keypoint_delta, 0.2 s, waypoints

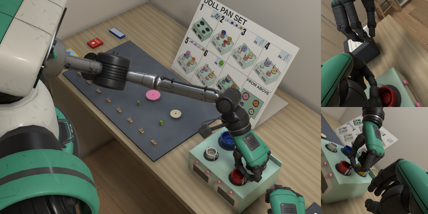R 273 892 536, 4 86 50, 7 -50 86, 12, tips 15 33 124, 21 60 125, 4 61 125, -12 61 122, -28 63 109. L 231 923 646, 1 100 -1, -65 2 76, 0, tips 17 -40 106, 19 -52 106, 7 -43 68, -9 -41 60, -21 -40 54. Base. Camera 1029, 0 71 70, 100 0 0

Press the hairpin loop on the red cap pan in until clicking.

R500500500t500500500i500500500m500500500r500500500l500501500 L500508501499501500499501500t500499499i500502500m500500500r500500500l500500500
